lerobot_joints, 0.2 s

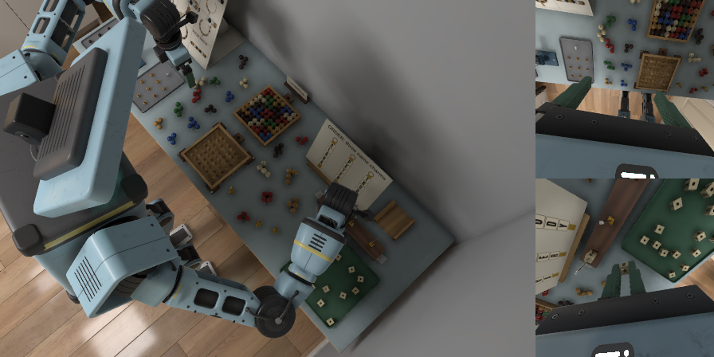R joints 59 47 -39 90 60 -102 63, 496 -373 114, -1 0 -100, -59 -81 1, 15. L joints 107 47 -79 122 98 -100 75, 381 193 292, 0 0 -100, 0 -100 0, 110. Torso joints 487. Base. Camera 215 -527 1310, 17 29 -94, 82 -57 -3
{"right_j1.pos": 59.1, "right_j2.pos": 47.2, "right_j3.pos": -39.5, "right_j4.pos": 90.2, "right_j5.pos": 60.2, "right_j6.pos": -102.3, "right_j7.pos": 62.7, "right_grip.pos": 14, "left_j1.pos": 106.7, "left_j2.pos": 47.4, "left_j3.pos": -78.8, "left_j4.pos": 121.8, "left_j5.pos": 97.9, "left_j6.pos": -100.0, "left_j7.pos": 75.3, "left_grip.pos": 100, "t1.pos": 486.9, "forward.pos": 0.0, "left.pos": 0.0, "turn_left.pos": 0.0}

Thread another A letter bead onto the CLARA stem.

{"right_j1.pos": 63.2, "right_j2.pos": 46.2, "right_j3.pos": -41.8, "right_j4.pos": 89.2, "right_j5.pos": 61.5, "right_j6.pos": -103.7, "right_j7.pos": 48.0, "right_grip.pos": 0, "left_j1.pos": 106.7, "left_j2.pos": 47.4, "left_j3.pos": -78.8, "left_j4.pos": 121.9, "left_j5.pos": 97.9, "left_j6.pos": -100.0, "left_j7.pos": 75.3, "left_grip.pos": 100, "t1.pos": 486.9, "forward.pos": 0.2, "left.pos": -0.1, "turn_left.pos": 0.0}
